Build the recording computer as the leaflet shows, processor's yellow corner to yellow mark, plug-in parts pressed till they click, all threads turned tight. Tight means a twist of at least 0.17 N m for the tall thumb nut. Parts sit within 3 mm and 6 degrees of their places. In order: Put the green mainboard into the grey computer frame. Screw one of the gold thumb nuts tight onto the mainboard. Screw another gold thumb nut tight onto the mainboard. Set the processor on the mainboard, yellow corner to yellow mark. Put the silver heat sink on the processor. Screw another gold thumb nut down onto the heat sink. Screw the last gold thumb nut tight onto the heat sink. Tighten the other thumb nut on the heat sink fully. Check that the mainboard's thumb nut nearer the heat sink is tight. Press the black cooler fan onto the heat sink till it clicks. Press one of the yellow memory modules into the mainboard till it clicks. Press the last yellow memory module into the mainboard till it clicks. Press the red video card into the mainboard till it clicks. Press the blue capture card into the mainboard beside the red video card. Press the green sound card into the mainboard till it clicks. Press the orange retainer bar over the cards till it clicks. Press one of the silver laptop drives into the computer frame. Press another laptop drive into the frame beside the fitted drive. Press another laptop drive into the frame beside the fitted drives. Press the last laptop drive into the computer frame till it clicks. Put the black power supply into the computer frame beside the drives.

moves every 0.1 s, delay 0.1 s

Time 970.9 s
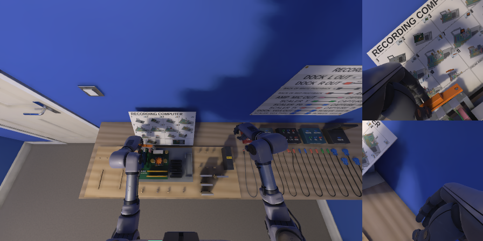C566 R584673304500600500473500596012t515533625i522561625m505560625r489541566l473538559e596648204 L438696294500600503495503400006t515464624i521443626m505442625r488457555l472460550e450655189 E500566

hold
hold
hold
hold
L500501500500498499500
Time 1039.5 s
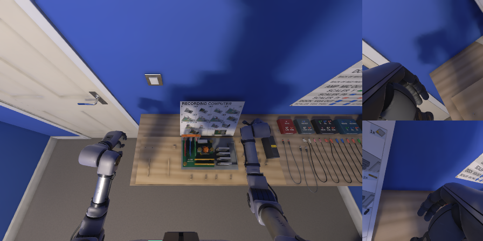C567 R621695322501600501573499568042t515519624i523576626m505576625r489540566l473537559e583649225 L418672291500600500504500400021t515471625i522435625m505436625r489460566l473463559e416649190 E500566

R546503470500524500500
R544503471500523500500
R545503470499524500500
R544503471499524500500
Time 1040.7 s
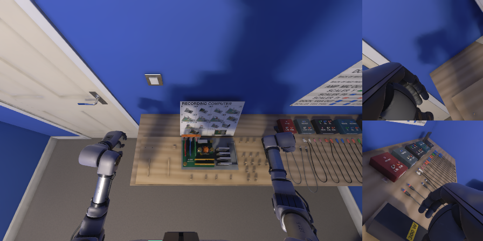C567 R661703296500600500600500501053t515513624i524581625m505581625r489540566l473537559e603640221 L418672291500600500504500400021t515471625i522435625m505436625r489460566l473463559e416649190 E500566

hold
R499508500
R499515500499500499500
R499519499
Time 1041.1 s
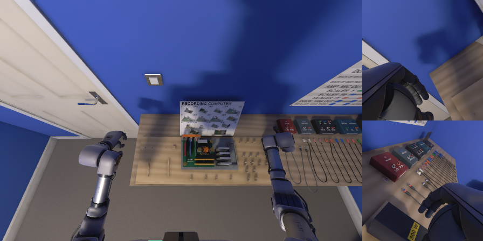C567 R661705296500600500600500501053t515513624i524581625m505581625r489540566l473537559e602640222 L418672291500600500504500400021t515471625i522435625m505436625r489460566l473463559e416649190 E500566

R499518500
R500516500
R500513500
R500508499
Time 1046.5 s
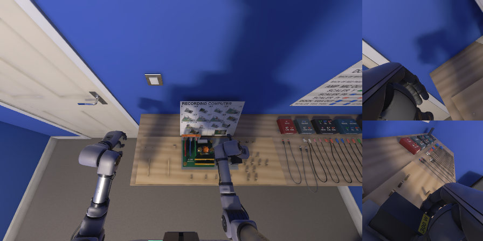C567 R594710285500600499600500501034t515523624i523572626m505572625r488543555l472540551e556655205 L418672291500600500504500400021t515471625i522435625m505436625r489460566l473463559e416649190 E500566

R500503500
R500502500
hold
hold
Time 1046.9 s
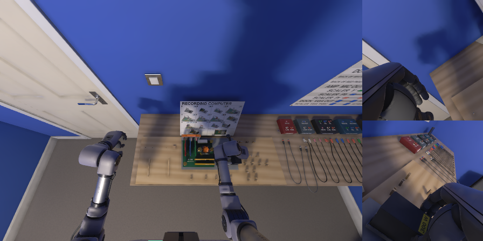C567 R594711285500600499600500501034t515523624i523572626m505572625r488543555l472540551e556655205 L418672291500600500504500400021t515471625i522435625m505436625r489460566l473463559e416649190 E500566

R501502501t503525493i499487497m500487496
Rt500502500i500499500m500499500
R500501500t500499500i500501500m500501500
hold
Ri500501500m500501500
Rt501500500i500501500m500501500
Rt501497500i500505500m500505500
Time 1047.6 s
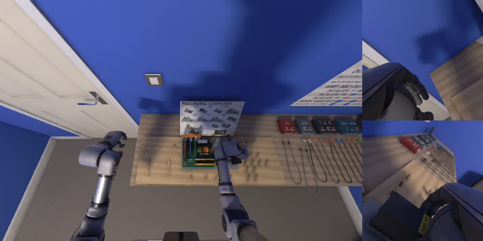C567 R594712285500600499600500501039t514520624i523574626m505574626r488543555l472540551e556655205 L418672291500600500504500400021t515471625i522435625m505436625r489460566l473463559e416649190 E500566

Rt501492500i501508500m500508500r500498504l500499504
Rr500497506l501498505
Rt500497500i500502500m500502500r500498507l501498506
R500495500i500499500m500499500r500499506l500499504
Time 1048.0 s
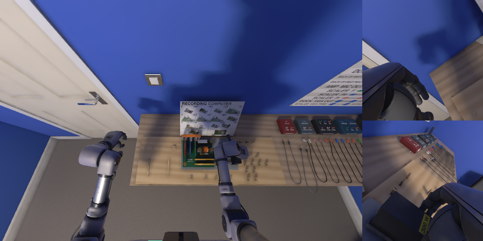C567 R594712285500600499600500501053t515513624i524581626m505581626r489541560l473538555e556655205 L418672291500600500504500400021t515471625i522435625m505436625r489460566l473463559e416649190 E500566

R500486500t500502500i500498500m500498500r500500504l500500503
R500473500500499500500r500500503l500500502
R500461501500497500500
R500454502500493500500
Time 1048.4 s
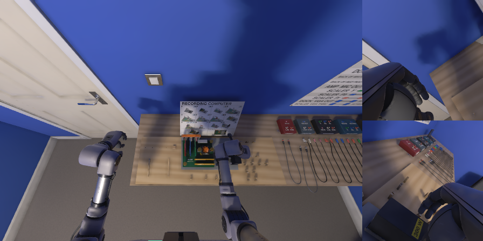C567 R594706285500600499600500501050t515514624i523579626m505580626r489540565l473538559e556655204 L418672291500600500504500400021t515471625i522435625m505436625r489460566l473463559e416649190 E500566

R500455504500487500500
R500458506500480500500
R501462509500473500500
R501464510500468500500
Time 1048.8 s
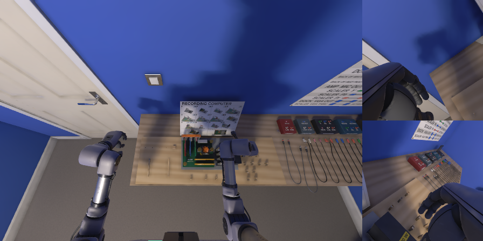C567 R594685287500600500597500524050t515515624i523579626m505579626r489540566l473538559e557655203 L418672291500600500504500400021t515471625i522435625m505436625r489460566l473463559e416649190 E500566

R500466510500466500500
R500470509500468500500
R500476509501470501500
R500487507501478501500
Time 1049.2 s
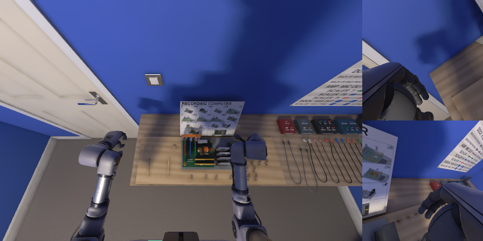C567 R594672292501600500575500566050t515515624i523579626m505579626r489540566l473538559e566655200 L418672291500600500504500400021t515471625i522435625m505436625r489460566l473463559e416649190 E500566

R500501504500488501500
R500508501500495500500
R500506500500499500500
hold
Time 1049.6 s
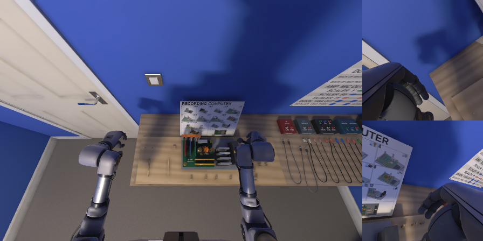C567 R594672293500600500563500577050t515515624i523579626m505579626r489540566l473538559e574653198 L418672291500600500504500400021t515471625i522435625m505436625r489460566l473463559e416649190 E500566

hold
hold
hold
hold
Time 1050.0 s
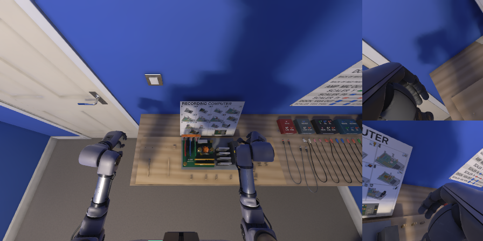C567 R594672293500600500564500577050t515515624i523579626m505579626r489540566l473538559e574653198 L418672291500600500504500400021t515471625i522435625m505436625r489460566l473463559e416649190 E500566

hold
hold
hold
hold
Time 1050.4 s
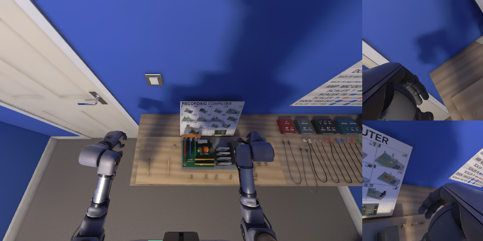C567 R594672293500600500564500577050t515515624i523579626m505579626r489540566l473538559e574653198 L418672291500600500504500400021t515471625i522435625m505436625r489460566l473463559e416649190 E500566

done
